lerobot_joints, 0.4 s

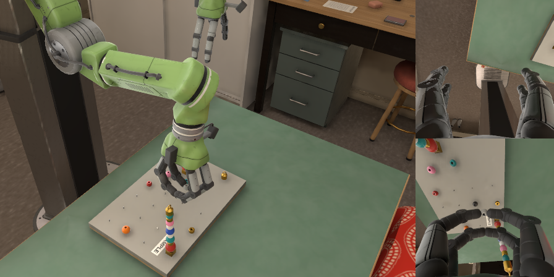R joints 15 4 17 80 128 126 139, 473 -336 107, -4 -13 -99, 94 -33 1, 8, tips 18 -12 130, 18 11 130, -18 6 130, -18 -6 130. L joints -16 -41 72 81 120 147 -133, 372 111 223, 0 0 -100, 0 -100 0, 126, tips 18 74 147, 18 -74 147, -18 -74 147, -18 74 147. Torso joints 799. Base. Camera 699 -861 726, -24 73 -63, 94 34 4
{"right_j1.pos": 14.6, "right_j2.pos": 4.4, "right_j3.pos": 16.9, "right_j4.pos": 79.6, "right_j5.pos": 127.7, "right_j6.pos": 125.7, "right_j7.pos": 138.9, "right_grip.pos": 6, "right_thumb_x.pos": 18.4, "right_thumb_y.pos": -12.5, "right_thumb_z.pos": 130.5, "right_index_x.pos": 18.4, "right_index_y.pos": 11.2, "right_index_z.pos": 130.3, "right_middle_x.pos": -18.4, "right_middle_y.pos": 6.4, "right_middle_z.pos": 129.7, "right_ring_x.pos": -18.4, "right_ring_y.pos": -5.6, "right_ring_z.pos": 129.8, "left_j1.pos": -16.5, "left_j2.pos": -40.9, "left_j3.pos": 71.8, "left_j4.pos": 81.5, "left_j5.pos": 120.4, "left_j6.pos": 147.3, "left_j7.pos": -133.2, "left_grip.pos": 100, "left_thumb_x.pos": 18.4, "left_thumb_y.pos": 74.0, "left_thumb_z.pos": 146.6, "left_index_x.pos": 18.4, "left_index_y.pos": -74.1, "left_index_z.pos": 146.5, "left_middle_x.pos": -18.4, "left_middle_y.pos": -74.1, "left_middle_z.pos": 146.5, "left_ring_x.pos": -18.4, "left_ring_y.pos": 74.1, "left_ring_z.pos": 146.5, "t1.pos": 799.2, "forward.pos": 0.0, "left.pos": 0.0, "turn_left.pos": 0.0}

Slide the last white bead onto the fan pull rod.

{"right_j1.pos": 5.2, "right_j2.pos": -7.6, "right_j3.pos": 30.8, "right_j4.pos": 88.6, "right_j5.pos": 110.0, "right_j6.pos": 149.6, "right_j7.pos": 129.3, "right_grip.pos": 0, "right_thumb_x.pos": 18.4, "right_thumb_y.pos": -9.2, "right_thumb_z.pos": 128.5, "right_index_x.pos": 18.4, "right_index_y.pos": 5.8, "right_index_z.pos": 127.7, "right_middle_x.pos": -18.4, "right_middle_y.pos": 1.8, "right_middle_z.pos": 127.4, "right_ring_x.pos": -18.4, "right_ring_y.pos": -1.4, "right_ring_z.pos": 127.6, "left_j1.pos": -16.5, "left_j2.pos": -40.9, "left_j3.pos": 71.7, "left_j4.pos": 81.5, "left_j5.pos": 120.4, "left_j6.pos": 147.3, "left_j7.pos": -133.1, "left_grip.pos": 100, "left_thumb_x.pos": 18.4, "left_thumb_y.pos": 74.0, "left_thumb_z.pos": 146.6, "left_index_x.pos": 18.4, "left_index_y.pos": -74.1, "left_index_z.pos": 146.5, "left_middle_x.pos": -18.4, "left_middle_y.pos": -74.1, "left_middle_z.pos": 146.5, "left_ring_x.pos": -18.4, "left_ring_y.pos": 74.1, "left_ring_z.pos": 146.5, "t1.pos": 799.2, "forward.pos": -0.2, "left.pos": 0.1, "turn_left.pos": 0.0}
